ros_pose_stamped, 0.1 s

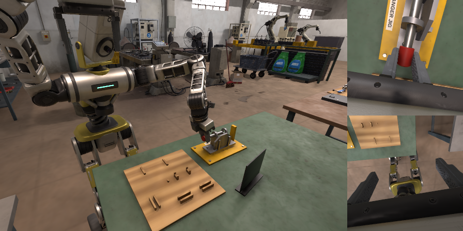R 391 -98 491, 0 0 -100, 0 -100 0, 110. L 461 302 90, 4 34 -94, 99 -13 0, 25. Base. Camera 891 -241 534, -70 57 -44, 63 78 2
right_pose: {position: {x: 0.3915, y: -0.0983, z: 0.4906}, orientation: {x: -1.000, y: 0.001, z: 0.000, w: 0.000}}
right_gripper: {position: 0.1100}
left_pose: {position: {x: 0.4605, y: 0.3019, z: 0.0898}, orientation: {x: -0.742, y: -0.648, z: -0.129, w: 0.115}}
left_gripper: {position: 0.0250}
base: {forward: 0.0000, left: 0.0000, turn_left: 0.000}

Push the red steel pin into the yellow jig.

right_pose: {position: {x: 0.3913, y: -0.0983, z: 0.4907}, orientation: {x: -1.000, y: 0.001, z: -0.001, w: 0.000}}
left_pose: {position: {x: 0.4615, y: 0.3081, z: 0.0908}, orientation: {x: -0.741, y: -0.648, z: -0.130, w: 0.116}}
left_gripper: {position: 0.0000}
